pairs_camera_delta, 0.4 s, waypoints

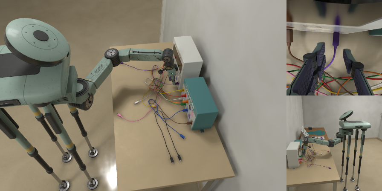R 213 -108 1516, 24 58 78, 20 75 -63, 34. Base. Camera 1175, 0 -64 -77

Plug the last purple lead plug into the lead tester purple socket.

position x=-83 y=-38 z=-1 rotation rx=-0.2 ry=-15.7 rz=-18.3 | base forward=+0 left=+0 turn_left=+0.0
